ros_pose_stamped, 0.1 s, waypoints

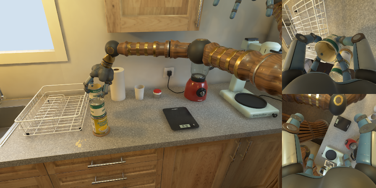R 343 -208 627, 3 38 -92, 40 -85 -34, 195, tips 0 -110 179, 109 0 179, 0 109 179, -109 0 179. L 949 153 194, 43 18 -88, -14 -95 -26, 72, tips 0 45 178, 46 0 178, -1 -46 178, -47 0 178. Camera 229 686 639, 51 -71 -48, -81 -59 0
right_pose: {position: {x: 0.3426, y: -0.2080, z: 0.6269}, orientation: {x: -0.961, y: -0.197, z: -0.053, w: 0.188}}
right_gripper: {position: 0.1954}
right_thumb: {thumb_x: 0.0000, thumb_y: -0.1096, thumb_z: 0.1789}
right_index: {index_x: 0.1094, index_y: 0.0000, index_z: 0.1790}
right_middle: {middle_x: 0.0000, middle_y: 0.1094, middle_z: 0.1790}
right_ring: {ring_x: -0.1095, ring_y: 0.0000, ring_z: 0.1790}
left_pose: {position: {x: 0.9487, y: 0.1535, z: 0.1942}, orientation: {x: -0.966, y: 0.097, z: -0.212, w: 0.115}}
left_gripper: {position: 0.0717}
left_thumb: {thumb_x: 0.0000, thumb_y: 0.0453, thumb_z: 0.1781}
left_index: {index_x: 0.0461, index_y: 0.0000, index_z: 0.1779}
left_middle: {middle_x: -0.0008, middle_y: -0.0460, middle_z: 0.1780}
left_ring: {ring_x: -0.0471, ring_y: 0.0004, ring_z: 0.1781}

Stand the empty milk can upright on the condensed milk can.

right_pose: {position: {x: 0.3429, y: -0.2079, z: 0.6269}, orientation: {x: -0.961, y: -0.197, z: -0.054, w: 0.188}}
right_ring: {ring_x: -0.1094, ring_y: 0.0000, ring_z: 0.1790}
left_pose: {position: {x: 0.9184, y: 0.1762, z: 0.2615}, orientation: {x: -0.962, y: 0.140, z: -0.211, w: 0.105}}
left_gripper: {position: 0.0571}
left_thumb: {thumb_x: 0.0000, thumb_y: 0.0322, thumb_z: 0.1735}
left_index: {index_x: 0.0266, index_y: -0.0001, index_z: 0.1710}
left_middle: {middle_x: -0.0003, middle_y: -0.0261, middle_z: 0.1713}
left_ring: {ring_x: -0.0271, ring_y: -0.0001, ring_z: 0.1710}
